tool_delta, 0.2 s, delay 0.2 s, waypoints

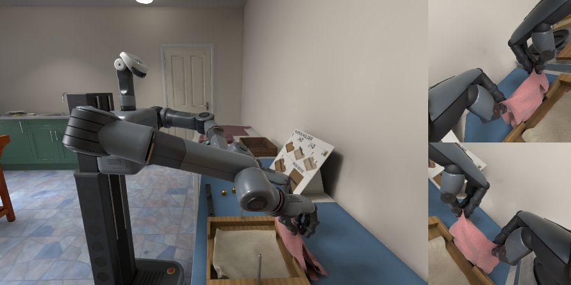R 226 361 484, 29 95 15, 89 -32 32, 0, tips 17 31 123, 23 47 124, 6 47 124, -13 48 121. L 221 362 597, 29 95 -14, -91 32 28, 0, tips 16 -33 122, 23 -47 124, 6 -47 124, -13 -48 121. Base. Camera 502, 0 25 97, 100 0 0

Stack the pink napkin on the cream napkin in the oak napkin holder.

R520428501500500501500t504532486i499483491m500491495r500500500 L525571501499500502500t505470487i499517491m500509495r499499500 B500500500
